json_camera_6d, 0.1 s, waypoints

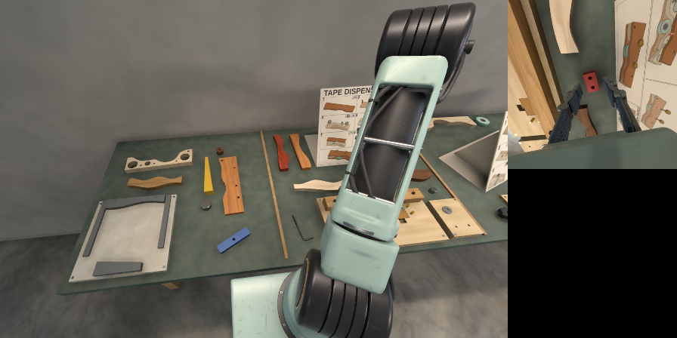R 418 -12 797, 0 62 78, -25 -76 60, 50. Base. Camera 680, 0 -62 -78
{"arm": {"position": [0.418, -0.012, 0.797], "rotation": [-0.968, 0.196, -0.158, -0.252, -0.756, 0.604], "gripper": 0.050}, "base": [0.000, 0.000, 0.000]}

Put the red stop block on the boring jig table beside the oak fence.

{"arm": {"position": [0.420, 0.008, 0.819], "rotation": [-0.969, 0.189, -0.156, -0.245, -0.754, 0.609], "gripper": 0.044}, "base": [0.000, -0.001, 0.000]}
